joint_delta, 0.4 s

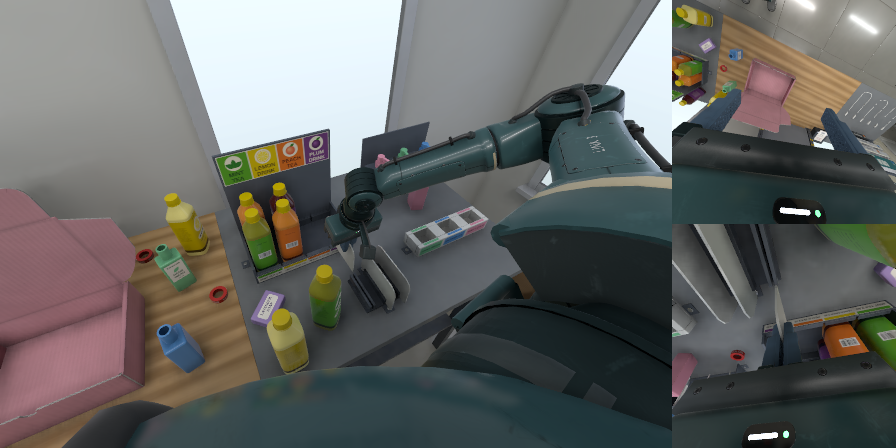R joints 85 67 -114 114 61 -59 67, 421 -318 119, 23 -4 -97, 17 99 0, 2. L joints 168 33 -147 67 -38 115 -166, 382 337 664, 0 0 -100, 0 100 0, 110. Torso joints 497. Base. Head -36 46. Camera 95 -48 626, 56 -41 -72, -59 -81 0

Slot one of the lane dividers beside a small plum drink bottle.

R485380530281604537383498 L501501500502500500501500 B500500500
